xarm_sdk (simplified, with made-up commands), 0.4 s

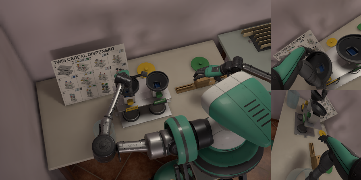R 380 -117 971, -2 0 -100, 56 83 -1, 96, tips 15 -30 113, 22 123 113, 4 124 115, -13 124 110, -29 118 91. L 450 311 1048, -7 -13 -99, -100 4 7, 96, tips 15 19 120, 21 -110 122, 4 -111 123, -12 -108 121, -28 -101 104. Base. Camera -394 487 2464, 49 -12 -86, -28 -96 -2
right.set_servo_cartesian([380.4, -117.2, 971.4, -179.4, -0.8, 145.7])
right.set_gripper_position(850)
right.move_thumb(14.6, -29.8, 112.9)
right.move_index(21.6, 123.0, 113.4)
right.move_middle(3.8, 123.5, 114.7)
right.move_ring(-12.8, 124.0, 110.3)
right.move_little(-28.9, 118.4, 91.1)
left.set_servo_cartesian([450.4, 311.3, 1048.4, 176.2, -7.5, -91.5])
left.set_gripper_position(850)
left.move_thumb(14.9, 18.9, 119.8)
left.move_index(21.3, -110.5, 122.2)
left.move_middle(4.0, -111.2, 123.4)
left.move_ring(-12.2, -108.0, 121.0)
left.move_little(-27.6, -101.1, 103.9)
base.move(0.0, 0.0, 0.0)

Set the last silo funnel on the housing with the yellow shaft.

right.set_servo_cartesian([380.3, -117.0, 971.4, -179.4, -0.8, 145.7])
right.move_thumb(14.5, -30.0, 112.7)
right.move_index(21.5, 123.0, 113.4)
right.move_middle(3.9, 123.7, 114.6)
right.move_ring(-12.7, 123.4, 110.1)
right.move_little(-29.2, 119.5, 89.8)
left.set_servo_cartesian([449.7, 313.1, 1045.3, 176.1, -10.5, -88.1])
left.move_thumb(12.6, 3.9, 122.7)
left.move_index(18.8, -97.4, 126.2)
left.move_middle(5.7, -103.2, 124.4)
left.move_ring(-11.2, -100.0, 123.0)
